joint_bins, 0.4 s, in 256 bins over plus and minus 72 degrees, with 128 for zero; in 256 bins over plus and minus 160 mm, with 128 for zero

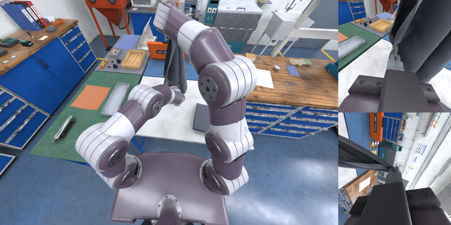R joints -31 29 -8 69 -62 42 -44, 646 3 1492, 94 -14 -32, 34 35 87, 3. L joints -32 13 61 66 72 -49 -42, 600 42 1159, 89 29 -35, 31 -95 -1, 3. Torso joints 830. Base. Camera 14 3 1693, 55 3 -84, 5 -100 0

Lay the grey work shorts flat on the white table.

129 127 129 130 128 127 130 3 130 126 129 130 123 129 127 0 128 128 128 128
